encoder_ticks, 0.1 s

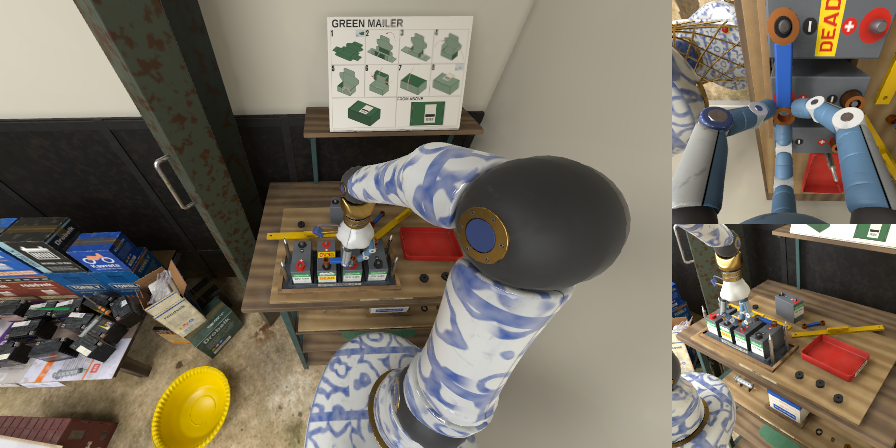R joints 14 7 30 122 -5 52 49, 395 87 993, -1 -1 -100, 87 -50 -1, 17, tips 0 -16 146, 14 8 146, -14 8 146. Torso joints 526. Base. Camera 19 148 1549, 67 -2 -74, -4 -100 0
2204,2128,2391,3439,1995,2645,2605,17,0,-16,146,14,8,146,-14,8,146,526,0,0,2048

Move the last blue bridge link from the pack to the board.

2204,2128,2391,3438,1996,2646,2605,1,0,-7,142,3,1,140,-3,1,140,526,0,0,2048
